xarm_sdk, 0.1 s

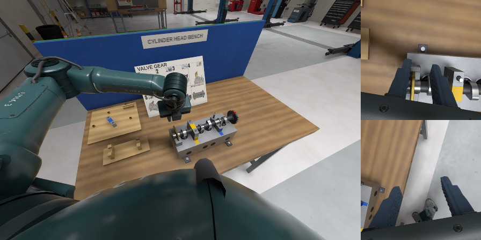R 376 -418 389, 28 -15 -95, -51 -86 -1, 58. L 445 103 184, 31 13 -94, 40 -92 1, 29. Base. Head 10 49. Camera 106 14 566, 65 12 -75, 18 -98 0
right.set_servo_cartesian([376.4, -417.6, 389.1, -179.2, -18.5, -30.8])
right.set_gripper_position(452)
left.set_servo_cartesian([444.8, 103.1, 183.9, 179.6, -19.6, 23.8])
left.set_gripper_position(220)
base.move(0.0, 0.0, 0.0)
head.move(10.1, 48.6)

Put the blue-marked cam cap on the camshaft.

right.set_servo_cartesian([376.3, -417.7, 389.1, -179.3, -18.5, -30.8])
left.set_servo_cartesian([451.7, 160.8, 182.8, 179.5, -19.9, 16.8])
left.set_gripper_position(529)
base.move(0.0, -0.1, 0.0)
